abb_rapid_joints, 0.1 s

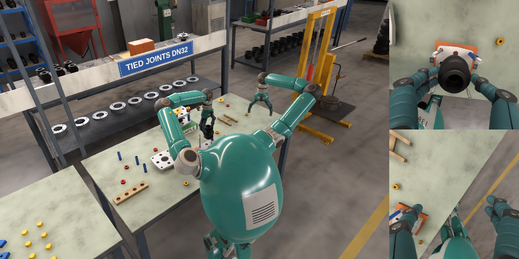R joints 29 124 -3 111 124 -86 155, 367 -412 221, -1 0 -100, -66 -75 1, 121, tips 0 -70 145, 12 68 146, -12 68 147. L joints 133 33 -91 90 -63 79 11, 428 -65 176, -1 -2 -100, 35 -94 1, 58, tips 0 39 146, 12 -36 147, -12 -36 146. Torso joints 440. Base. Camera -786 547 1111, 76 -32 -57, -42 -90 -5
T_ROB_R: MoveAbsJ [29.4,124.1,-3.4,110.6,123.6,-86.1,155.0], vmax, fine, tool0;
T_ROB_R: g_MoveTo 120.8;
T_ROB_R: Set_thumb [0.0,-69.8,145.1];
T_ROB_R: Set_index [11.5,68.5,146.4];
T_ROB_R: Set_middle [-11.5,67.9,146.5];
T_ROB_L: MoveAbsJ [132.6,32.9,-90.5,89.7,-62.6,79.3,11.0], vmax, fine, tool0;
T_ROB_L: g_MoveTo 57.5;
T_ROB_L: Set_thumb [0.0,38.7,145.7];
T_ROB_L: Set_index [11.5,-35.7,146.9];
T_ROB_L: Set_middle [-11.5,-36.2,146.5];
Set_torso [440.1];
Set_base [0.0,0.0,0.0];

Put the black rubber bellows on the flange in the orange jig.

T_ROB_R: MoveAbsJ [29.6,124.1,-3.6,110.7,123.6,-86.1,155.0], vmax, fine, tool0;
T_ROB_R: g_MoveTo 120.4;
T_ROB_R: Set_thumb [0.0,-69.4,145.2];
T_ROB_R: Set_index [11.5,67.7,146.6];
T_ROB_R: Set_middle [-11.5,67.6,146.6];
T_ROB_L: MoveAbsJ [130.6,31.2,-91.1,93.4,-65.4,76.0,11.2], vmax, fine, tool0;
T_ROB_L: g_MoveTo 42.7;
T_ROB_L: Set_thumb [0.0,33.6,145.3];
T_ROB_L: Set_index [11.5,-31.9,145.9];
T_ROB_L: Set_middle [-11.5,-33.0,146.0];
